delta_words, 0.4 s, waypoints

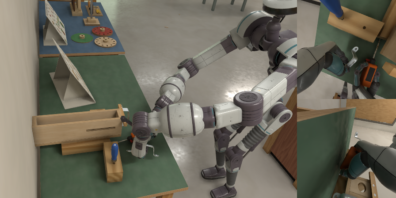R 65 1052 1059, -86 41 -30, 31 -2 -95, 36, tips 26 30 154, 30 87 155, 5 85 154. L 106 1003 955, 33 61 72, 14 -79 60, 1, tips 23 -47 153, 29 -69 155, 7 -69 154. Base. Camera 1888, 8 60 80, 99 -13 0

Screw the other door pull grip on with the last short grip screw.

R left 5 down 1 near 2 tipright 1 close 15t501527492i500482495m501495499 L right 0 close 1t504477491i500516494m499507497 B500500500
